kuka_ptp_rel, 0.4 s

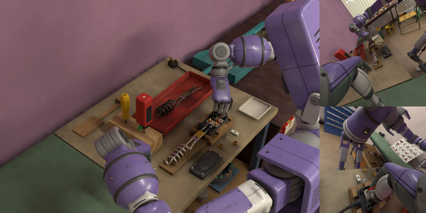R joints 116 42 -87 89 125 -88 -89, 458 -122 917, -2 2 -100, -70 71 3, 1, tips 15 35 124, 16 57 125, 7 45 62, -10 43 56. L joints 112 82 -73 102 122 -78 -58, 435 324 983, 1 0 -100, -23 97 0, 66, tips 15 8 124, 16 -102 125, 6 -43 74, -10 -40 66. Torso joints 373. Base. Camera -154 909 1926, 51 -57 -64, -74 -68 2

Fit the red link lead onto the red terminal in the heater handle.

R: PTP_REL {A1 -0.27, A2 -0.28, A3 0.00, A4 -0.23, A5 -0.21, A6 0.17, A7 -0.06}
R: GRIP(0.0)
L: GRIP(65.7)
